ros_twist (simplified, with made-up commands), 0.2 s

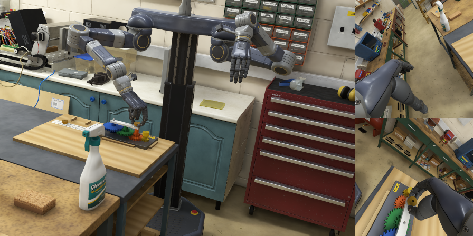R 456 -98 101, 0 -1 -100, 32 95 -1, 20, tips 14 30 124, 24 65 125, 6 65 125, -10 42 56, -22 42 51. L 447 276 361, 0 0 -100, -100 0 0, 96, tips 15 12 123, 21 -106 124, 4 -106 125, -13 -107 122, -28 -104 102. Base. Camera 2034 261 724, -93 -11 -34, -16 98 11

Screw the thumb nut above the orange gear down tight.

right_twist: {linear: {x: -0.001, y: 0.001, z: 0.000}, angular: {x: 0.01, y: -0.02, z: -0.98}}
right_gripper: {position: 0.005}
right_thumb: {thumb_x: 0.000, thumb_y: 0.000, thumb_z: 0.000}
right_index: {index_x: 0.000, index_y: 0.000, index_z: 0.000}
right_middle: {middle_x: 0.000, middle_y: 0.000, middle_z: 0.000}
right_ring: {ring_x: 0.000, ring_y: 0.000, ring_z: 0.000}
right_little: {little_x: 0.000, little_y: 0.000, little_z: 0.000}
left_twist: {linear: {x: 0.001, y: 0.002, z: -0.001}, angular: {x: 0.00, y: 0.00, z: 0.00}}
left_gripper: {position: 0.096}
left_thumb: {thumb_x: 0.000, thumb_y: 0.000, thumb_z: 0.000}
left_index: {index_x: 0.000, index_y: 0.000, index_z: 0.000}
left_middle: {middle_x: 0.000, middle_y: 0.000, middle_z: 0.000}
left_ring: {ring_x: 0.000, ring_y: 0.000, ring_z: 0.000}
left_little: {little_x: 0.000, little_y: 0.000, little_z: 0.000}
cmd_vel: {linear: {x: 0.000, y: 0.000}, angular: {z: 0.00}}
